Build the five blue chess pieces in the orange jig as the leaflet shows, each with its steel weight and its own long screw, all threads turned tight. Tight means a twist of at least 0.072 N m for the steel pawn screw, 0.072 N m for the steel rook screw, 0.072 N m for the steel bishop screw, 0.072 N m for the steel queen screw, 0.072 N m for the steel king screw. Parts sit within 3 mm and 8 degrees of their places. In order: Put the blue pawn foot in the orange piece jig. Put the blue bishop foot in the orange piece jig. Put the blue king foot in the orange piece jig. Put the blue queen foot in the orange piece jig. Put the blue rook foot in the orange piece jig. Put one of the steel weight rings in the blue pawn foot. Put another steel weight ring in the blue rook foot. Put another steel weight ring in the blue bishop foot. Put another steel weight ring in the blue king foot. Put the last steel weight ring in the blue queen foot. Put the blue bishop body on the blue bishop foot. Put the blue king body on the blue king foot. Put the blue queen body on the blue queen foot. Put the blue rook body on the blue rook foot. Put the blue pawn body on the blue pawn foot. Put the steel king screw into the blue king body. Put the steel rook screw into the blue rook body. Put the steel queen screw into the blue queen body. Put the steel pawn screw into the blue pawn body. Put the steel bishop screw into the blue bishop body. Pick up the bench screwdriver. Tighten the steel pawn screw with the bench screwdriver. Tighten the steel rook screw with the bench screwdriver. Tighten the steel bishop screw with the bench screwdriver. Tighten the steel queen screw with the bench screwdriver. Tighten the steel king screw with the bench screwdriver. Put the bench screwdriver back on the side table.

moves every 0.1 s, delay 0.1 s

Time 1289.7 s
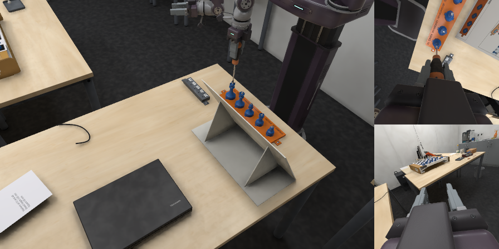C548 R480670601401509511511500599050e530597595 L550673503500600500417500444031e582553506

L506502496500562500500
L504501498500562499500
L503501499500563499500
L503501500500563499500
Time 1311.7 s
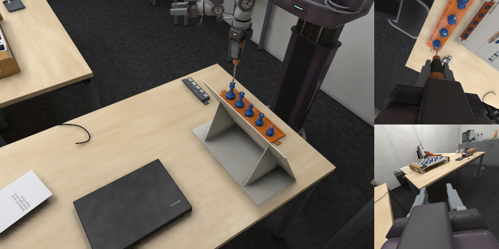C548 R480670601401509511511500599050e530597595 L551673503500600500440500420031e583553505

L501505499500524500500
L501501499500548501500
L502500499500560501500
L502500499500562500500
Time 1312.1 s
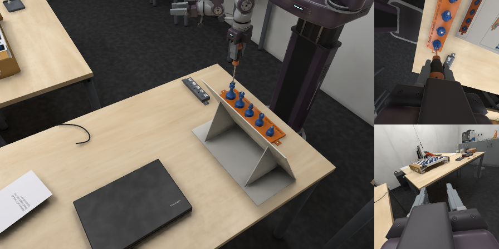C548 R480670601401509511511500599050e530597595 L551674503500600500411500455031e583554505

L501500499500561500500
L501500499500562500500
L502500499500562500500
L502500499500562500500
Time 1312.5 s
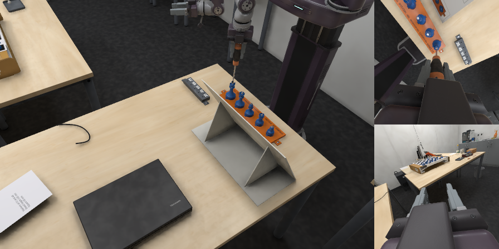C548 R480670601401509511511500599050e530597595 L551675503499600500409499541031e583554505

L502500499500561499500
L502500499500561499500
L501500499500562500500
L501500499500562500500
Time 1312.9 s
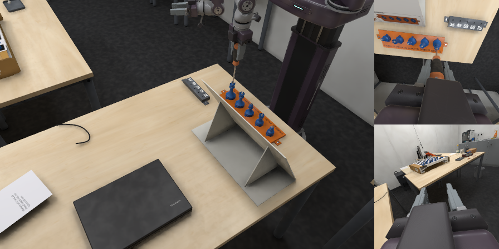C548 R480670601401509511511500599050e530597595 L551675502500600501475499597031e582554505

L501500499500562500500
L501500500500563500500
L501500500500562501500
L502500500500562501500
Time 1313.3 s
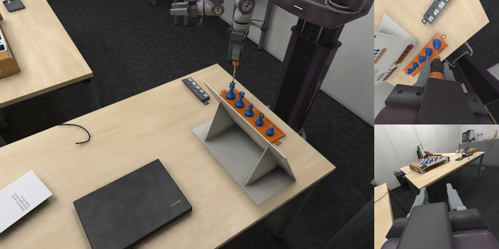C548 R480670601401509511511500599050e530597595 L551675502500600501560499580031e582554505

L502500499500562500500
L501500499500562500500
L501500499500561500500
L502500500500562500500
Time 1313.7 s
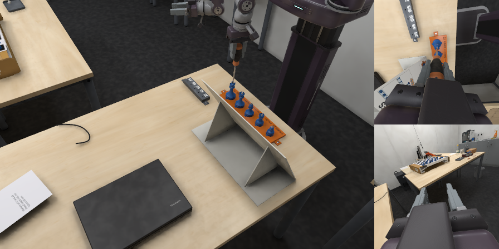C548 R480670601401509511511500599050e530597595 L551675502500600500600500503031e582554505

L502500500500562500500
L502499500500557500500
L502495499
L501491499500500500500
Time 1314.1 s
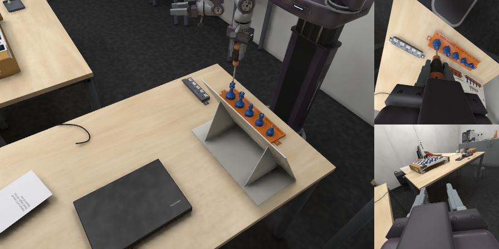C548 R480670601401509511511500599050e530597595 L551675503500600500570500428031e583554505

L501492499500470500500
L501496500500450500500
L501499500499442500500
L501499500499440500500
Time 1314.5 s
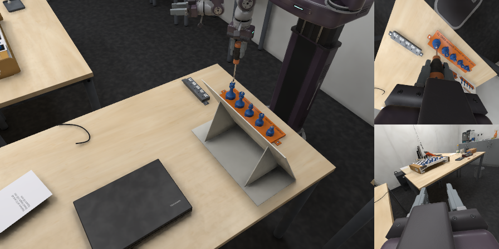C548 R480670601401509511511500599050e530597595 L551672502500600500595500470030e583553505

L501499500500440500500
L501499500500439500500
L501499500500439500500
L501499500499440500500
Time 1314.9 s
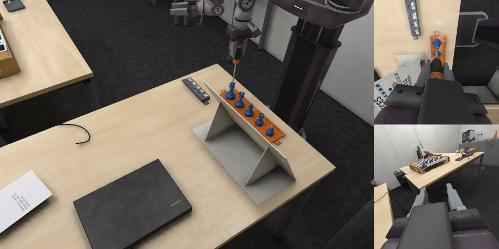C548 R480670601401509511511500599050e530597595 L551672502500600500584499554030e583553505

L502499500499440500500
L502499500500440501500
L501499500500440501500
L501499499500439500500
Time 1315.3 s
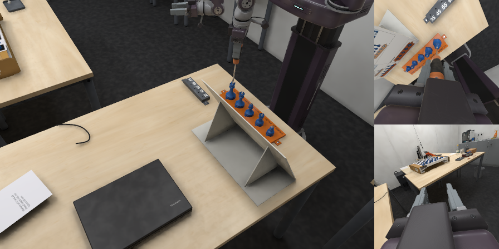C548 R480670601401509511511500599050e530597595 L551672503500600500513500599030e584553505

L501499500500440500500
L501499500500440501500
L502499500499439501500
L502499500500440500500
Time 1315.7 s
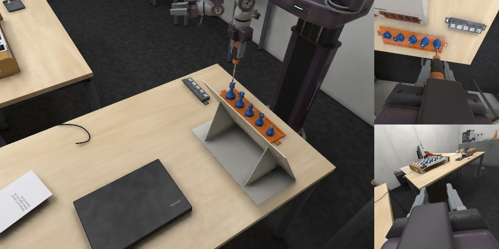C548 R480670601401509511511500599050e530597595 L551672503500600500432500573030e584553505

L501499500500439500500
L501499499500439500500
L501499500499440500500
L501499500499440501500
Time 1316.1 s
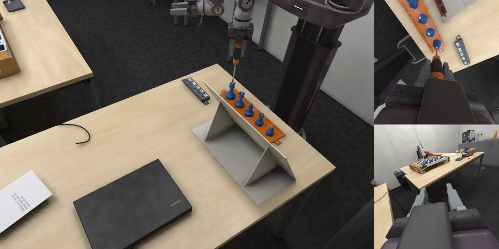C548 R480670601401509511511500599050e530597595 L551672502500600500400500494030e583553505

L501499500499439501500
L502499500500443501500
L502499500500464500500
L502499499500486500500
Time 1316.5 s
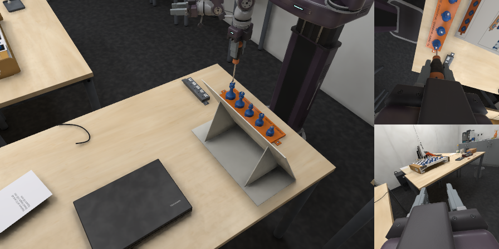C548 R480670601401509511511500599050e530597595 L551672503500600500437500423030e584553506

hold
hold
L501500501
L502500502
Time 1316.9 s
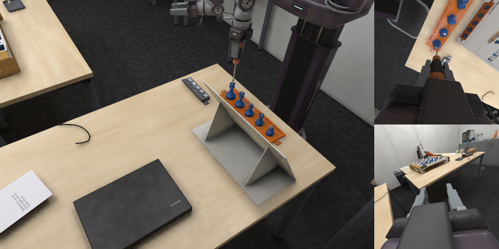C548 R480670601401509511511500599050e530597595 L551673503500600500440500420030e583553506

L502500501
hold
hold
L501503500
L501506500500504500500
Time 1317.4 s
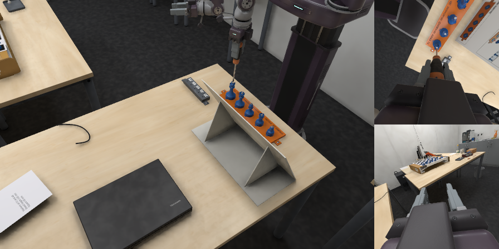C548 R480670601401509511511500599050e530597595 L551673503500600500440500420030e583554506

L501504500500525500500
L501501499500547500500
L502499499501559500500
L502500498501562500500
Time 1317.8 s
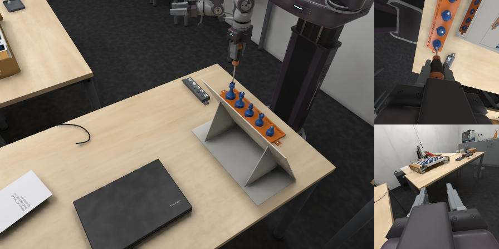C548 R480670601401509511511500599050e530597595 L551675503500600500411500454031e582555506

L501500499500562500500
L501500499500562500500
L501500500500562500500
L501500499500561500500
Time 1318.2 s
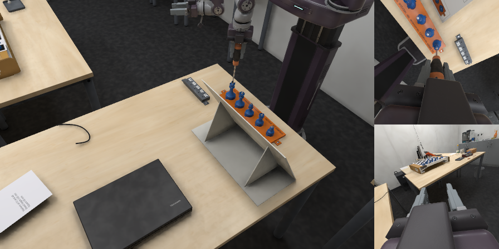C548 R480670601401509511511500599050e530597595 L551675503500600500409500541031e582555505

L501500499500562500500
L502500499500562500500
L502500500500562500500
L501500500500562500500
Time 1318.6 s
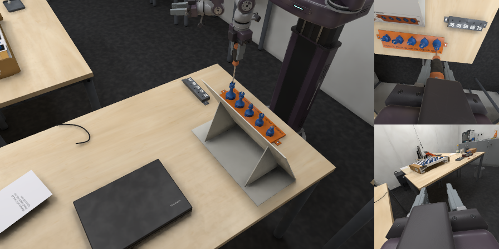C548 R480670601401509511511500599050e530597595 L551675503500600500475500597031e582554505

L501500499500562500500
L501500499500559500500
L502500500500538500500
L502500500500515500500
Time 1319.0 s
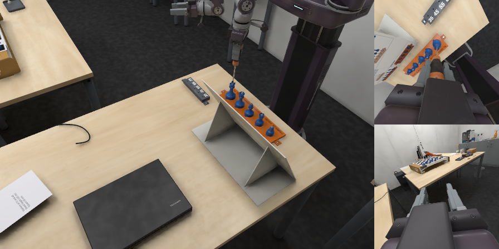C548 R480670601401509511511500599050e530597595 L551675503500600501555500583031e582555505

hold
hold
L501500499500525500500
L501500499500546500500
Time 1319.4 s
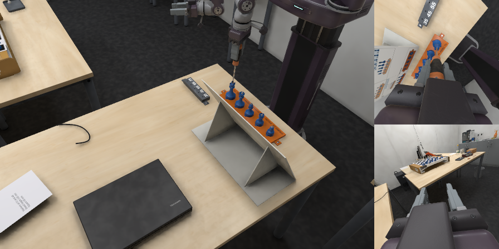C548 R480670601401509511511500599050e530597595 L551675503500600500562500578031e582555505

L501500500500536500500
L502500500500515500500
hold
hold
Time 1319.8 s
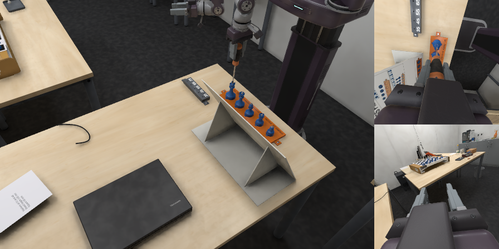C548 R480670601401509511511500599050e530597595 L551675503500600500588500547031e582555505

L501500499500526500500
L501500499500547500500
L501500500500537500500
hold
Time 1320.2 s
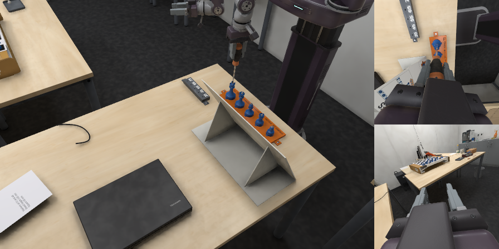C548 R480670601401509511511500599050e530597595 L551675503500600500600500509031e582555505

hold
hold
L502500499500526500500
L502500499500547500500
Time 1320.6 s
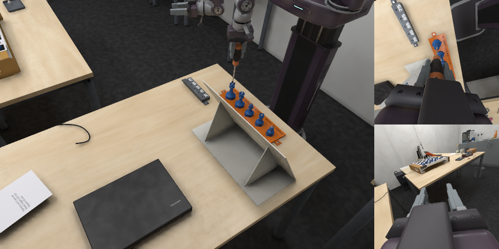C548 R480670601401509511511500599050e530597595 L551675503500600500600500501031e582555505

L502500500500537500500
L501499500500515500508
hold
hold
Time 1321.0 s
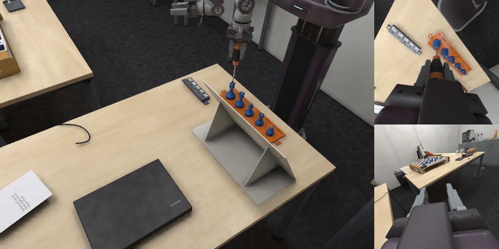C548 R480670601401509511511500599050e530597595 L551675503500600500592500460032e582555506

hold
hold
L502499500500496500509
L502499500500490500500
L501500500500484500500
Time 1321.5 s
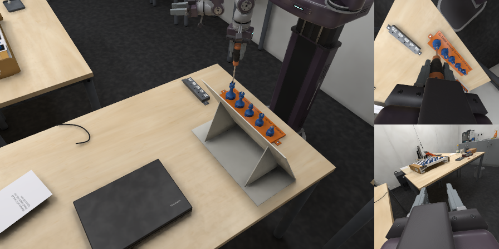C548 R480670601401509511511500599050e530597595 L551675503500600500593500464032e582555506

L501500500500481500500
L501499499500483500500
L502499499500486500500
L501499500500488500500
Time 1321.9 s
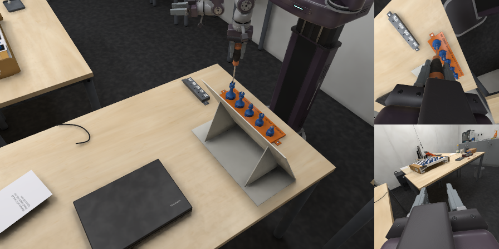C548 R480670601401509511511500599050e530597595 L551675503501600500599499487032e582555505

L502500500500489500497
L501500500500493501496
L502500499500497501509
L501500499500499500500
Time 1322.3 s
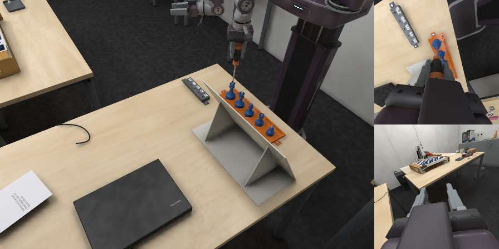C548 R480670601401509511511500599050e530597595 L551675503500600500600500499030e582555505

hold
hold
hold
R502499489500498500506 L501493500500498500508
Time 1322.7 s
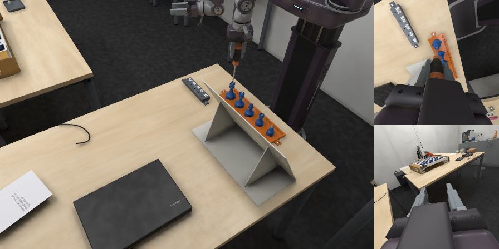C548 R480670601401509511511500599050e530597595 L551675503500600500600500499030e582555505

R503499477500495501500 L499486498500496500500
R504498461500490501500 L491483493500488501500
R505498448500487500500 L482486487500478500500
R508498441500485500500 L471488480500467500500
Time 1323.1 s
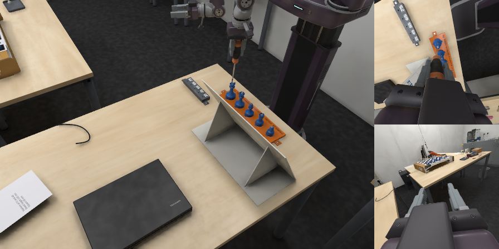C548 R481670589400508501501500600056e530597586 L548670501500600500599500511030e583552504

R511499441500484501500 L464489475500460500500
R514499441500484501500 L463490475499458501500
R517499442500484501500 L468491478499463501500
R522498443500484500500 L477492484499472501500
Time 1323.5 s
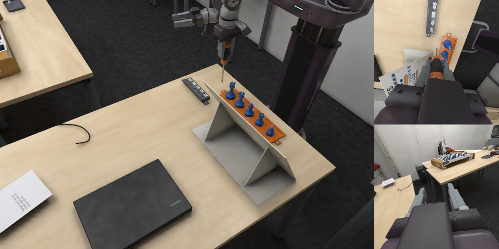C548 R485670564402508480480500598056e533598571 L533666491501600500578499562030e579557499

R525499445500484500500 L486494490499483501500
R528499445499483501500 L494497495500492501500
R531499447499483501500
R534499449500483500500 L501499500
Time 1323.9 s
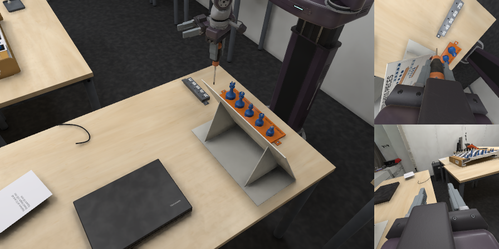C548 R495670541409507458458500591056e539599559 L528664487500600501563499578030e577558497

R536498450500483500500 L501499501500500500500
R539499452500483501500
R542499456499484501500
R545499458499483500500
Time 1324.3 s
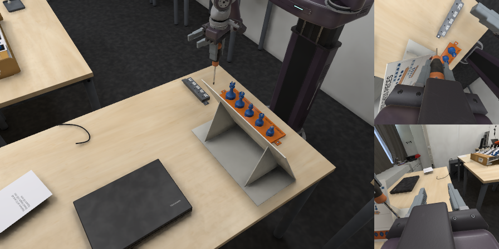C548 R509670521421507439439500579056e548599547 L527664487500600501563499578030e577559497

R546499460500483500500
R545499465500484501500
R542499470500486500500
R532499479499489500500
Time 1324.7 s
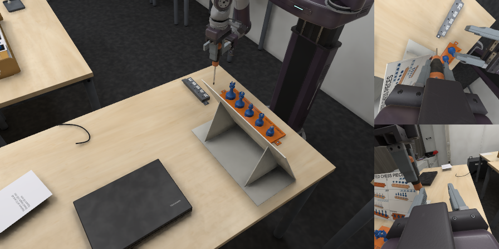C548 R527670505437506423423500564056e558599538 L528664487500600501563499578030e577559497

R521499487499492500500
R510499494
hold
hold
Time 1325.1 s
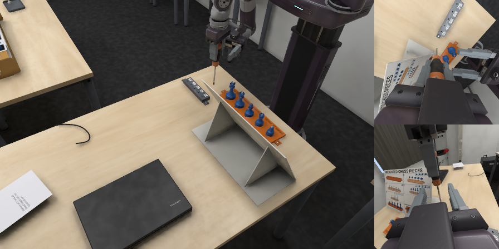C548 R535670499444506418417500556056e561599536 L527664487500600501563499578030e577559497

hold
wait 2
R501500501 L501498501
hold
hold
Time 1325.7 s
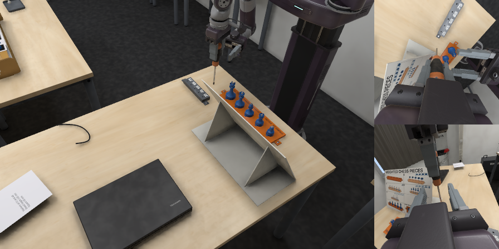C548 R535670500444506417417500556056e561600537 L527664488500600501563499578030e577558497

R500499501
hold
R501499501
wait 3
R497498494
